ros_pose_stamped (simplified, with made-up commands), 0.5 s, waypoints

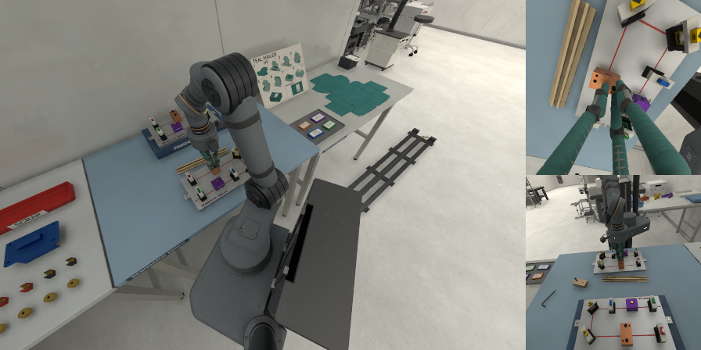R 350 -264 70, 0 0 -100, -82 -58 0, 17. Base. Camera -32 101 666, 22 -54 -81, -92 -38 0
pose: {position: {x: 0.3496, y: -0.2637, z: 0.0698}, orientation: {x: -0.888, y: 0.461, z: -0.002, w: 0.001}}
gripper: {position: 0.0173}
base: {forward: 0.0000, left: 0.0000, turn_left: 0.000}

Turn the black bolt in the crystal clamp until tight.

pose: {position: {x: 0.3495, y: -0.2636, z: 0.0700}, orientation: {x: -0.814, y: 0.581, z: -0.002, w: 0.002}}
gripper: {position: 0.0003}
base: {forward: -0.0004, left: -0.0006, turn_left: 0.000}
